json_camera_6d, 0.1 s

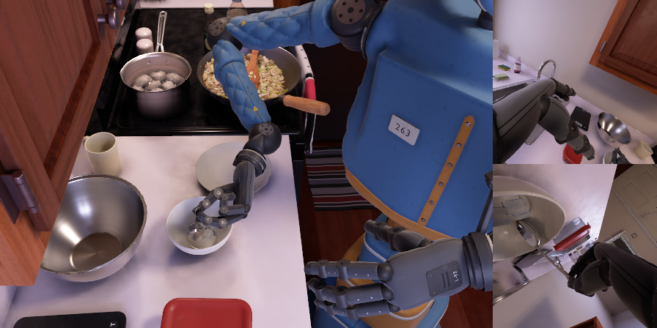R -88 98 941, -87 29 -41, 41 88 -25, 0, tips 17 40 123, 24 53 124, 6 53 124, -14 43 56. L 126 110 599, -64 -8 76, 71 -43 55, 96, tips 17 13 122, 29 -106 124, 6 -107 125, -18 -107 121. Camera 909, 0 -70 -71
{"right": {"position": [-0.088, 0.098, 0.941], "rotation": [-0.288, 0.381, 0.878, 0.411, 0.878, -0.246], "gripper": 0.000, "thumb": [0.017, 0.040, 0.123], "index": [0.024, 0.053, 0.124], "middle": [0.006, 0.053, 0.124], "ring": [-0.014, 0.043, 0.056]}, "left": {"position": [0.126, 0.110, 0.599], "rotation": [-0.288, -0.897, -0.335, 0.709, -0.435, 0.555], "gripper": 0.096, "thumb": [0.017, 0.013, 0.122], "index": [0.029, -0.106, 0.124], "middle": [0.006, -0.107, 0.125], "ring": [-0.018, -0.107, 0.121]}}

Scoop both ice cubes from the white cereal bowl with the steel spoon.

{"right": {"position": [-0.090, 0.097, 0.943], "rotation": [-0.287, 0.389, 0.876, 0.411, 0.875, -0.254], "gripper": 0.000, "thumb": [0.020, 0.062, 0.114], "index": [0.023, 0.037, 0.116], "middle": [0.006, 0.045, 0.120], "ring": [-0.013, 0.042, 0.056]}, "left": {"position": [0.127, 0.110, 0.599], "rotation": [-0.287, -0.897, -0.335, 0.709, -0.434, 0.555], "gripper": 0.096, "thumb": [0.017, 0.013, 0.122], "index": [0.029, -0.106, 0.124], "middle": [0.006, -0.107, 0.125], "ring": [-0.018, -0.107, 0.121]}}
